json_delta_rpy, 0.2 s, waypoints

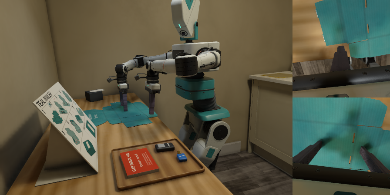R 498 -114 15, 1 0 -100, 8 -100 0, 127. L 367 162 44, 9 1 -100, 7 -100 0, 0. Base. Camera 591 1208 393, -18 -95 -24, -98 20 -6

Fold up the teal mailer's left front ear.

{"right": {"position": {"x": -1.9, "y": 0.6, "z": -16.0}, "grip": 1.00}, "left": {"position": {"x": -5.9, "y": -3.9, "z": -5.0}, "rotation": {"roll": -0.2, "pitch": 0.1, "yaw": -0.1}}}
